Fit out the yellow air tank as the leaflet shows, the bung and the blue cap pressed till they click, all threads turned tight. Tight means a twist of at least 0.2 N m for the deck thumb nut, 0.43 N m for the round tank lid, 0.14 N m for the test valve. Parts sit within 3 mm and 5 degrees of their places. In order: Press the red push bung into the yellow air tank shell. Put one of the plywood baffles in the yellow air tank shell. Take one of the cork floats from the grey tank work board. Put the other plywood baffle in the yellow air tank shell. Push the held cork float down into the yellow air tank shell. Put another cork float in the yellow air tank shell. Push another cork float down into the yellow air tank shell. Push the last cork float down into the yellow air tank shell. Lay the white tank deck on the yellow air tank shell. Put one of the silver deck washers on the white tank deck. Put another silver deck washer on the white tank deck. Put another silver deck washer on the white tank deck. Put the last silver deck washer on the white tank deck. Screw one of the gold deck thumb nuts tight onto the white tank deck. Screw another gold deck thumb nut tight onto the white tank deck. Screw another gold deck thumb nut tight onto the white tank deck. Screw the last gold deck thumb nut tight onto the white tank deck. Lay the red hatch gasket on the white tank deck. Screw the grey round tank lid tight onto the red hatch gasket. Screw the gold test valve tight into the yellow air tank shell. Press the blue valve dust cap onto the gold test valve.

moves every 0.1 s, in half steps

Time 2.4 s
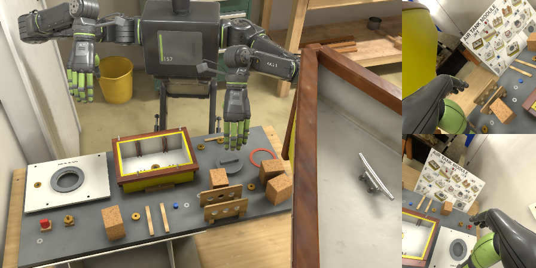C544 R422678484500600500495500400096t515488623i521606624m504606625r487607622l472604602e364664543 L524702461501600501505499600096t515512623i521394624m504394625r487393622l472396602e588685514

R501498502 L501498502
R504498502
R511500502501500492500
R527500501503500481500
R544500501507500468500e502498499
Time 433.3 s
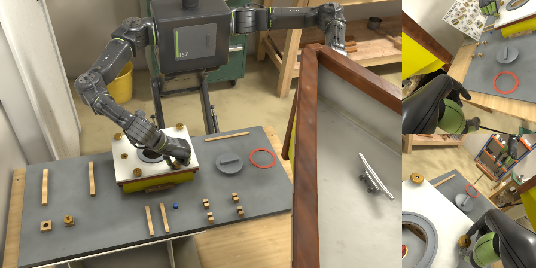C544 R483737460500600500593500538009t514529624i515563626m506544572r490541564l479539558e414695504 L593724500500600500555500584022t515479624i515427625m507457574r490460566l479461560e624676593

Rr500500497
R496500505501516502500t503513497m500500497r500500497l501501498
R495500503501544502500m500500497r500500497l501501498e460498516
R495500503500572500500
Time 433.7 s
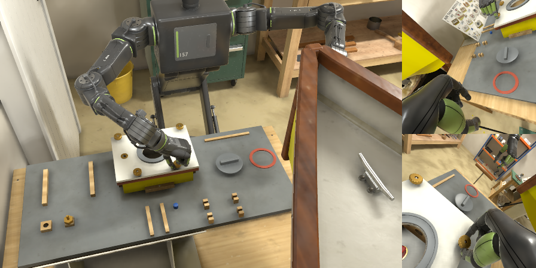C544 R483737460500600500596500529009t512530624i516562625m506544567r490541560l479540554e412695505 L593724500500600500555500584022t515479624i515427625m507457574r490460566l479461560e624676593

R494500502500592500500t506513497i501487496m500500497r500501497l500500498
R493500505502594499500e438484531
R495500503500588497500e454476525
R498500504499584498500m500501498r499501499l500501499
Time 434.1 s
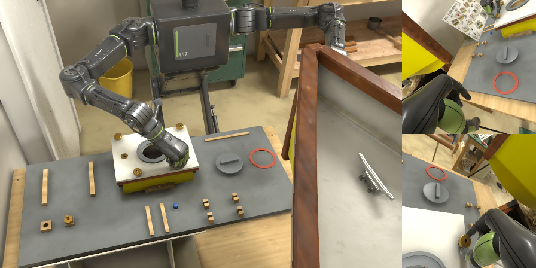C544 R483737460500600500593501463008t513530624i515563626m506544564r490542557l479540552e399691511 L593724500500600500555500584022t515479624i515427625m507457574r490460566l479461560e624676593

R499500506500582500500
R499500506500580500500
R499500506500586500500
R499500506500594500500
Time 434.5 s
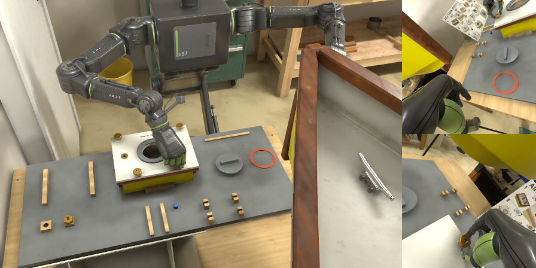C544 R482737460499600501554501416009t514530624i515563626m506545563r490542556l478541552e399688511 L593724500500600500555500584022t515479624i515427625m507457574r490460566l479461560e624676592

R500500503499598498500
R501500504499604498500
R501500504500608500500
R501500502501610502500
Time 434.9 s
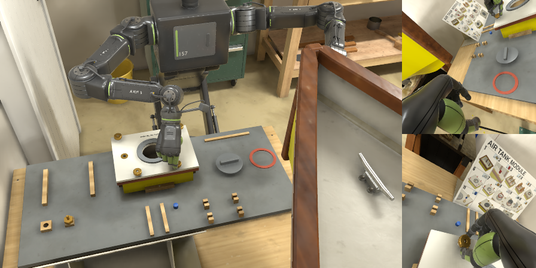C544 R482738461501600501482501402009t514529624i515562625m506545563r490542556l478541552e411689505 L593724500500600500555500584022t515479624i515427625m507457574r490460566l479461560e624676592

R501500502500610503500e600490469
R502500503500610503500e599458478 Le499500498
R500500503498610501500e597440486
R500500503498608501500t506514496r500501499l500501499e596442494
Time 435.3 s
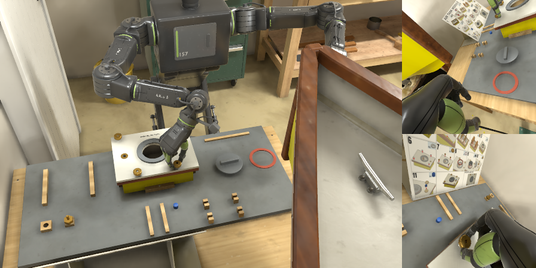C544 R482738461500600501422501437009t513529624i515562625m506545563r490542556l478541552e431683500 L593724500500600500555500584022t515479624i515427625m507457574r490460566l479461560e624676592

R500500500501610502500e594448503
R498500501501610502500e591460508
R499500498498600501500e576478511
R499498498497584500500
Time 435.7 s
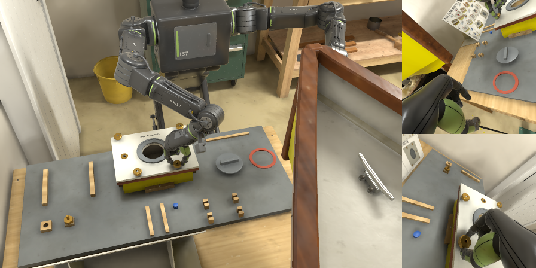C544 R483738462500600501401500512009t514529624i515561625m506545563r490543556l478542551e450674501 L593724501500600500554500584022t515479624i515427625m507457574r490460566l479461560e624676592

R496498498497558500500e533512502
R496500498500528500500
hold
hold
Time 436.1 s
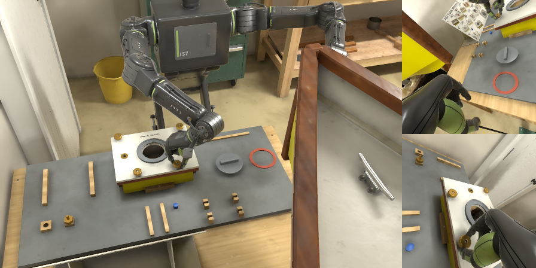C544 R483738462500600501411500545009t514529624i515562625m506545563r490543556l478542551e454676501 L593724500500600500555500584022t515479624i515427625m507457574r490460566l479461560e624676592

R498498501500500500500
hold
hold
hold
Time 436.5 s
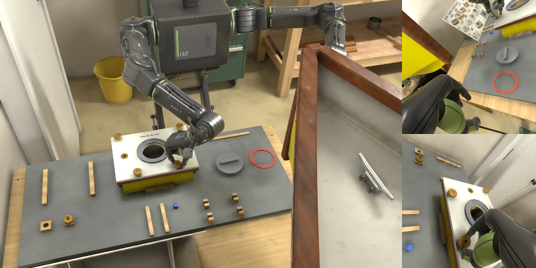C544 R483738462500600502411499545009t515529624i515562625m506545563r490543556l478542551e454676501 L593724500500600500555500584022t515479624i515427625m507457574r490460566l479461560e624676592

R497498502500500500500
hold
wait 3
R497498502
hold
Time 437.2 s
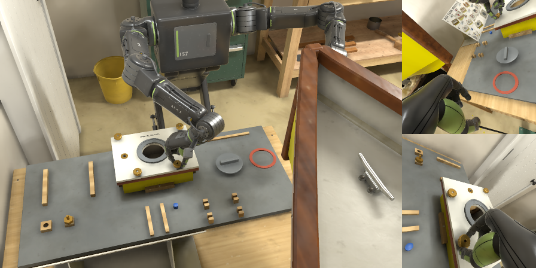C544 R483738462500600502411499545009t515529624i515562625m506545563r490543556l478542551e454676501 L593724500500600500555500584022t515479624i515427625m507457574r490460566l479461560e624676592

hold
hold
R494500499497480500500t502509498i501492498
R494500495497454500500t500501500i500499500
R492500496497428500500t500498500i500501500
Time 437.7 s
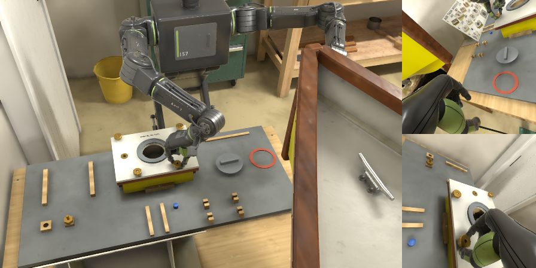C544 R483738462500600501404500530010t515529624i515563626m506545563r490543556l478542551e452674501 L593724501500600500555500584022t515479624i515427625m507457574r490460566l479461560e624676593

R492500496499410498500t500496500i500503500e458462503
R496500498500398500500t501495500i500506500m500500502r500499501l500499501e449458507
R496498501500390500500t500496500i500506500r500499502l500500503
R497496502500390500500m500499507r500498506l500499504
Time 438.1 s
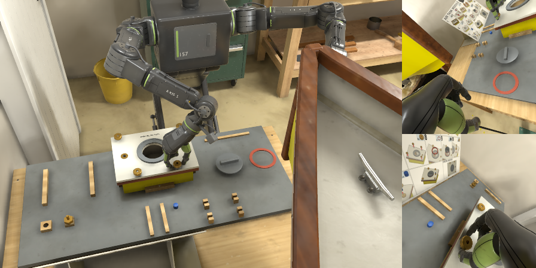C544 R482738461500600500410500457019t515523625i515569626m506545564r490542557l478542552e439666502 L593724500500600500555500584022t515479624i515427625m507457574r490460566l479461560e624676592

R498496501500392500500t499500500m500500506r500499504l501498506e421476513
R498498501500392500500t500501500m500500506
R498498501500390500500m500500502r500498503l500500502e406494522
R497500500500390500500t500501500m500500502r500498503l500500502
